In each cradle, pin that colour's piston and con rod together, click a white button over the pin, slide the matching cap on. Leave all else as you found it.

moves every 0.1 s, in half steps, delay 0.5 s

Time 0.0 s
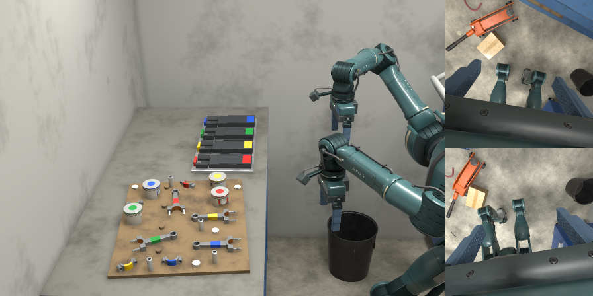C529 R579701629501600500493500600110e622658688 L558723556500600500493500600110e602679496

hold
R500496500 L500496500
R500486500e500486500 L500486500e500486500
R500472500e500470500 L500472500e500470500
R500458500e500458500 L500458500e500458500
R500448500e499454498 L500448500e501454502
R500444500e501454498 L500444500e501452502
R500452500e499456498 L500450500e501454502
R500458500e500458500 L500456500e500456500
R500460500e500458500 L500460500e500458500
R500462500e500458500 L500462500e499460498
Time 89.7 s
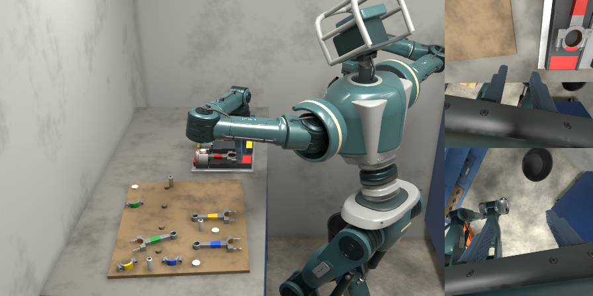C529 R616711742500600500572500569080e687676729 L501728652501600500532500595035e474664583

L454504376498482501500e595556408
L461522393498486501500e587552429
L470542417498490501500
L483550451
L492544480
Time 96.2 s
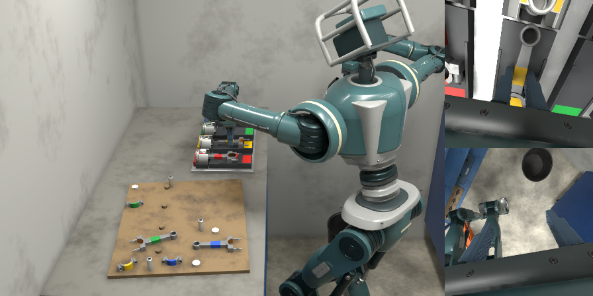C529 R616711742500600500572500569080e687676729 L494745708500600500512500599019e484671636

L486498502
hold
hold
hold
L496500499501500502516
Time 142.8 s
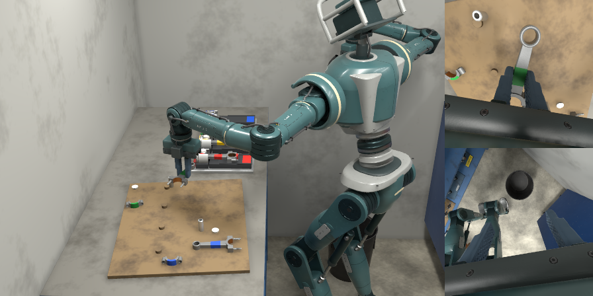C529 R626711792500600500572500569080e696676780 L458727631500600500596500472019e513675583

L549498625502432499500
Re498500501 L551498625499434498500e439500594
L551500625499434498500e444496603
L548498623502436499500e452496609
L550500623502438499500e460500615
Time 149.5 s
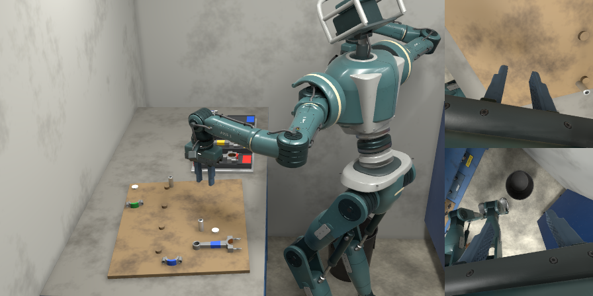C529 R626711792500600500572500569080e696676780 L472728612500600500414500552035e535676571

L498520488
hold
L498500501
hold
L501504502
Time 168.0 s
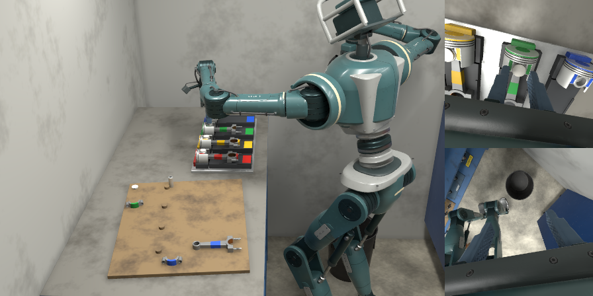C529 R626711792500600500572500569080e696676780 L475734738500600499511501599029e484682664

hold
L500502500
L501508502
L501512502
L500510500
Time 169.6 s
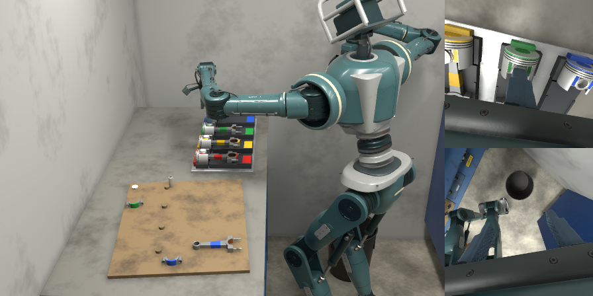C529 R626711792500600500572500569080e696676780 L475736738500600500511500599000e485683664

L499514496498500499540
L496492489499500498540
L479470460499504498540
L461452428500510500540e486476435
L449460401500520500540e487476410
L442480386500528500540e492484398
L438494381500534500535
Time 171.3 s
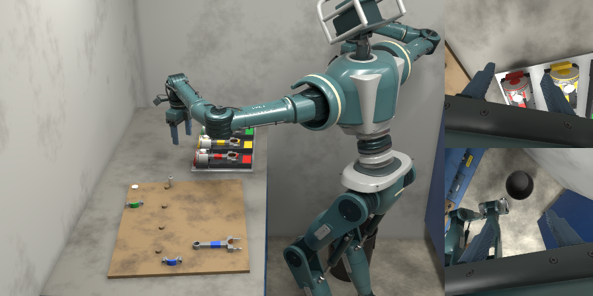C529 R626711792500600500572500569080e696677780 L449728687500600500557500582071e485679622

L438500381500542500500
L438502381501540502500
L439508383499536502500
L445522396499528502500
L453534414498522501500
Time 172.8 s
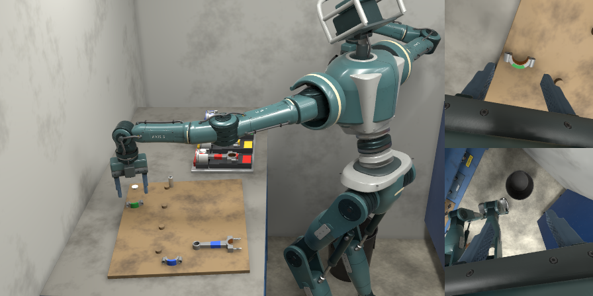C529 R626711792500600500572500569080e696676780 L414738619500600499598500518071e488681614

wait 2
L500516500
L500530500
L498540501
L498542501
L500538500e496506507
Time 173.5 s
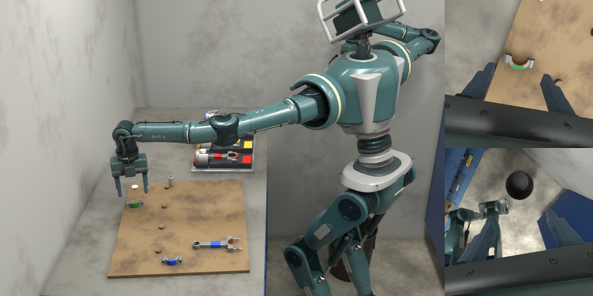C529 R626711792500600500572500569080e696676780 L414738619500600499598500518071e488681614

L500530500
L500516500
hold
hold
hold
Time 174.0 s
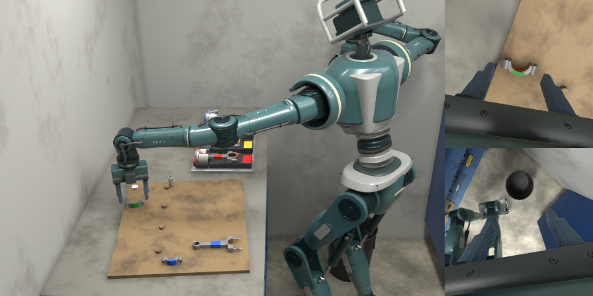C529 R626711792500600500572500569080e696676780 L413746619500600499598500518071e488684616

hold
L500500500500500500460
L500500500500500500460
L500500500500500500460
L500500500500500500460
L500500500500500500490
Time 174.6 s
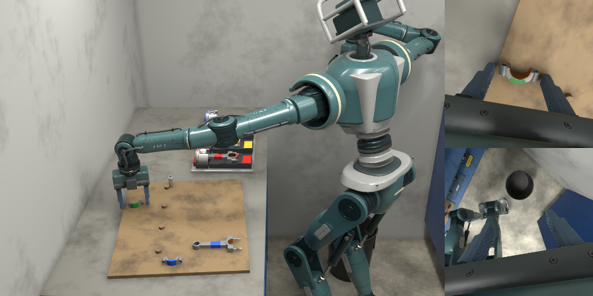C529 R626711792500600500572500569080e697676780 L414749619500600499598500518071e488684616

L500500500500500500490
L500500500500500500490
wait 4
L500476500
L501452502
L510422512500496500500
L524408530500492500500
L548418554500484500500
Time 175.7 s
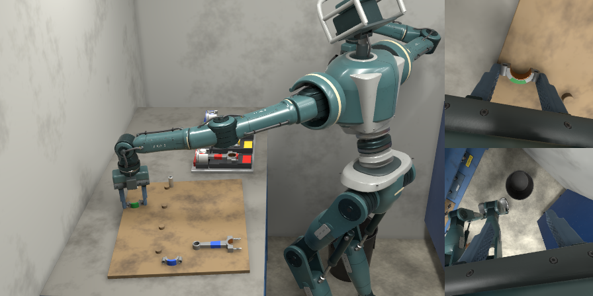C529 R626711792500600500572500569080e697676780 L414749619500600499598500518056e488684616

L567440576500478500500
L581468592502474499500
L587486601502472499500
L591498604501470498500
L591502604501466498500
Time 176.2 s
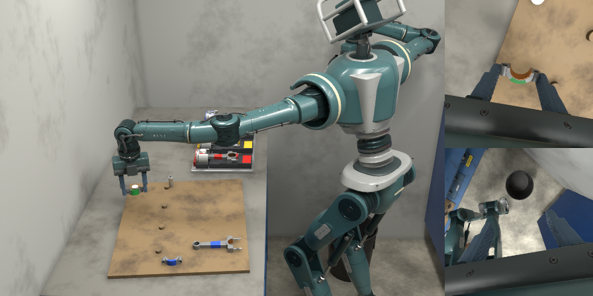C529 R626711792500600500572500569080e696676780 L417733623500600499598501521056e491678608

L589502606501464498500
L589502606501464498500
L591502606501464498500
Re500502500 L591502606502462499500e478498536
L591502606502462499500
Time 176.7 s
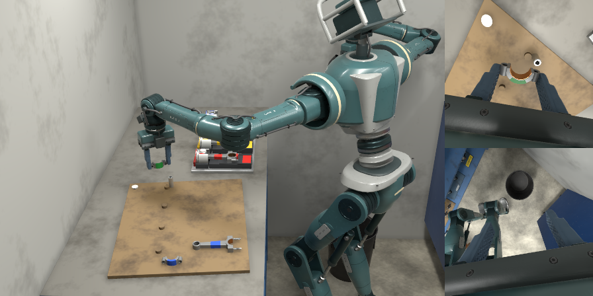C529 R626711792500600500572500569080e696676780 L436726645499600499591502542056e496677600

L589500606502462499500
L591502604501462498500
L591502604501462498500
L591500604502462499500e470502593
L589500605500464500500e474498598
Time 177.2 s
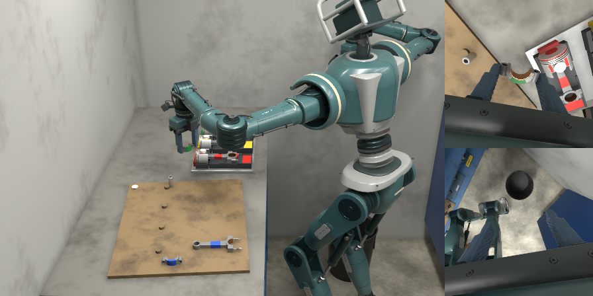C529 R626711792500600500572500569080e696676780 L459727672499600499572501569056e493678605

L589500605500466500500
L590502602502468499500
L590506602502470499500
L585516599502472499500
L572540585500476500500
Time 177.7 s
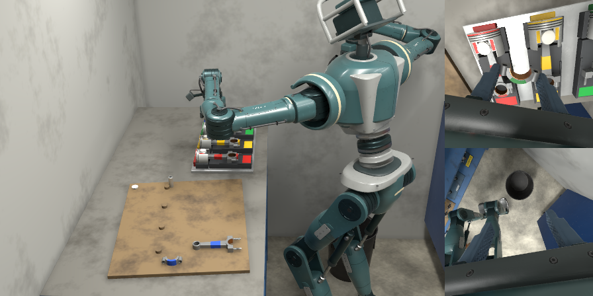C529 R626711792500600500572500569080e696676780 L482727699499600500546501589056e485679624

L555562563502482499500e517526574
L530564535502490499500e512526538
L510552512e506522513
L500532500e499510496
Le499504496
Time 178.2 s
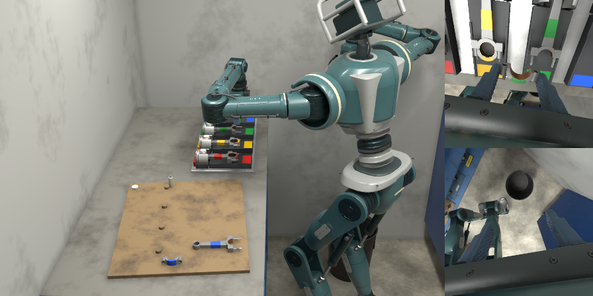C529 R626711792500600500572500569080e696676780 L507729728499600500517500598056e483682660

hold
hold
L498510501
L497516503499498498500
L490514503
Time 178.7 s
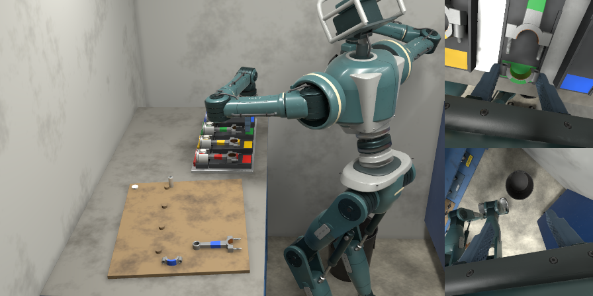C529 R626711792500600500572500569080e696677780 L513742734499600500511500599056e485686664

L484506503
L477500501
L475500501
L476500503
L478500503
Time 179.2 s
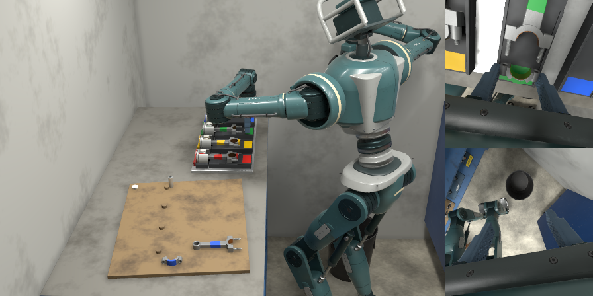C529 R626711792500600500572500569080e696676780 L512744734500600500510500599056e485687664

L480500502
L482500501
L488500502
hold
hold
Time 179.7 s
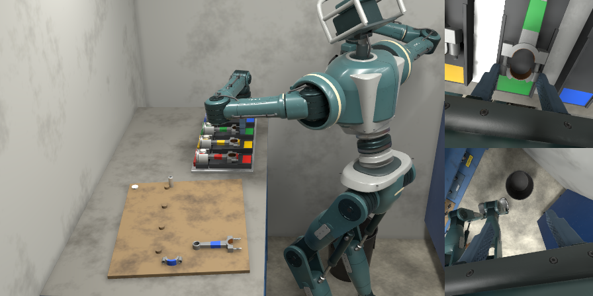C529 R626711792500600500572500569080e696676780 L507744735500600500510500599056e485687663

hold
L496500501500500500515
hold
hold
hold
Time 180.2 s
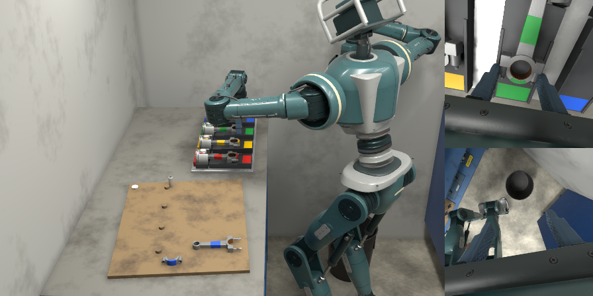C529 R626711792500600500572500569080e696676780 L504744735501600500510500599056e485687663

hold
hold
L502478499500500500464
L500454494
L494432468
L489428438
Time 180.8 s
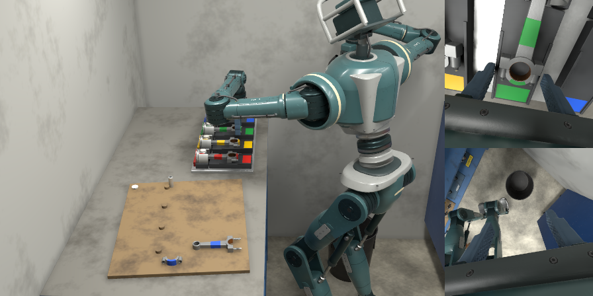C529 R626711792500600500572500569080e696676780 L503744735501600500510500599071e485687663

L485444404e486470408
L482468380500498500500e492480379
L480488368e503492361
L479498364e517494359
L479502364498498499500
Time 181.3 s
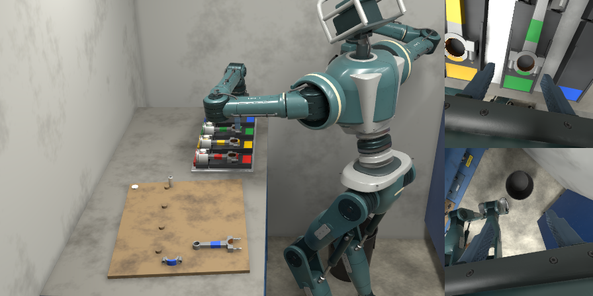C529 R626711792500600500572500569080e696676780 L503734731500600500510500599071e484684660

L479504364
L480500366498498501500
L479500364498498501500
L479500364500496500500
L482502365
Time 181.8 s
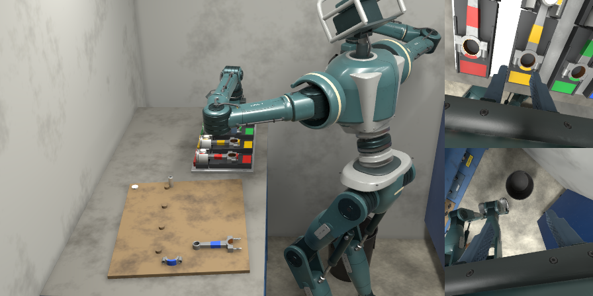C529 R626711792500600500572500569080e697676780 L498728699500600501509499600035e483679630

L482502365e616486400
L481500364498498499500e618494415
L481500364498496499500
L482500365498496501500
L482500365
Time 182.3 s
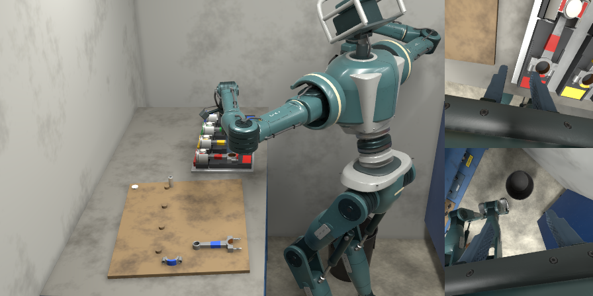C529 R626711792500600500572500569080e697676780 L493728665500600501507499600035e502676593

L482500365498498501500e594496473
L484500365e584502480
L484500365500498500500e566504490
Re500498500 L482500365500498500500e550500493
L482500365498498501500e537500497
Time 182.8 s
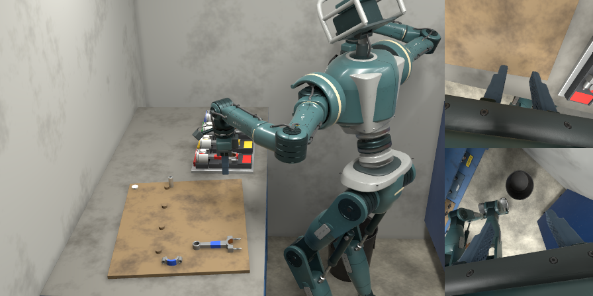C529 R626711792500600500572500569080e697676780 L488728630500600500504500600035e532673572

Re502494499 L482502365498498501500e522500497
L483508369
L483522384
L485538404498500501500
L488544441
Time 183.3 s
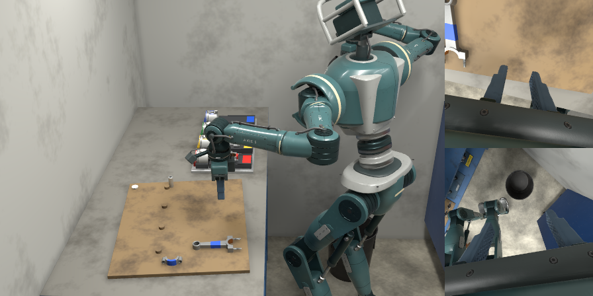C529 R626710792500600500572500569080e696677780 L484728591500600500502500600035e554673568

L492542475
L497526497
hold
hold
hold
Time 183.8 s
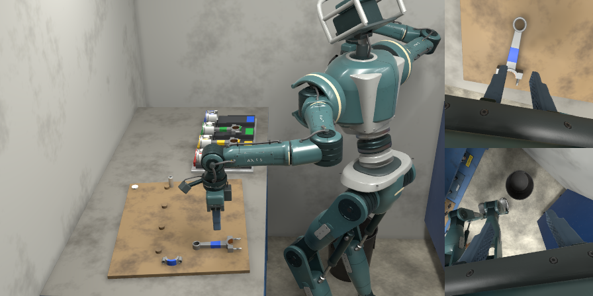C529 R626711792500600500572500569080e696676780 L480733565501600500501500600035e555674567

L500514500
L500530500
L498540501
L498542501e496518501
L501538502500498500500e498520501
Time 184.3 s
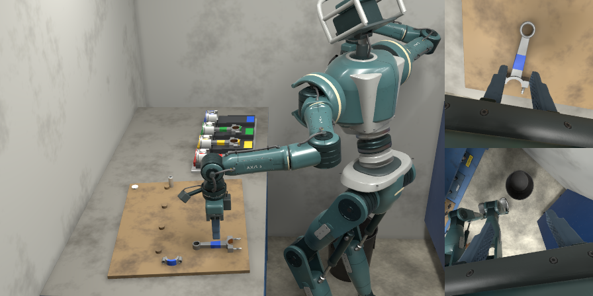C529 R626711792500600500572500569080e696676780 L480738564500600500501500600035e554676567

L500530500
L500518500
hold
hold
hold
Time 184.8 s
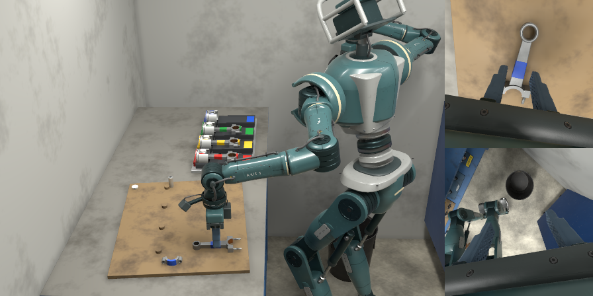C529 R626711792500600500572500569080e696676780 L480746564500600500501500600035e553678568

L500500500500500500465
hold
hold
hold
hold
hold
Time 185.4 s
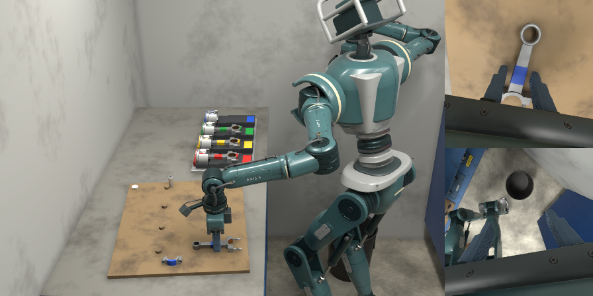C529 R626711792500600500572500569080e696676780 L480749564500600500501500600035e553680568

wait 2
L500476500
L501450504
L501418518
L504404541500502500500
L509414577
L513440609e506486500
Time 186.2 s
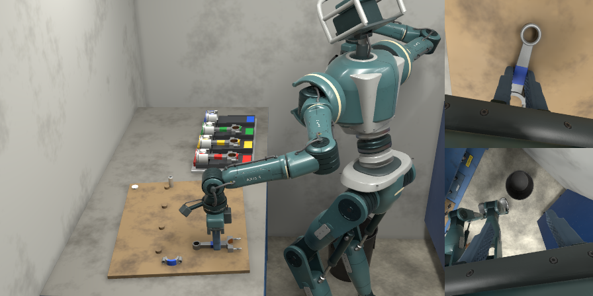C529 R626711792500600500572500569080e696676780 L480749564500600500501500600019e553680568

L515470629e492498500
L515488638500502500500e478500503
Re502496499 L516498640e463500503
L516500640502502499500e451504505
L514498640502502499500e432502510
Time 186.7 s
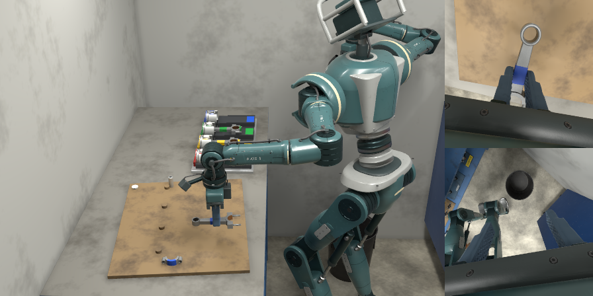C529 R626711792500600500572500569080e696676780 L481731572500600499501501600019e555673567

L516502641
L516500641502502499500
L516500640502502499500
L516500640502504499500
L514500642
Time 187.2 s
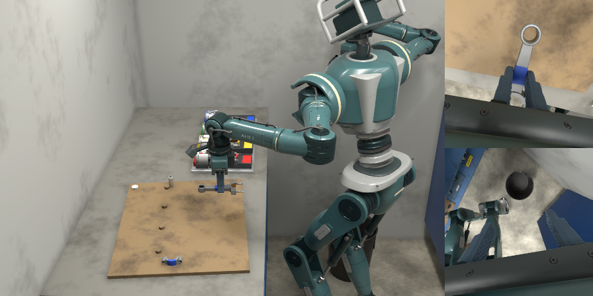C529 R626710792500600500572500569080e696676780 L485727606500600499502501600019e549673568

L516498640
L516498641502502499500
L516498640
L516500640500502500500
L516498640500502500500e417516639
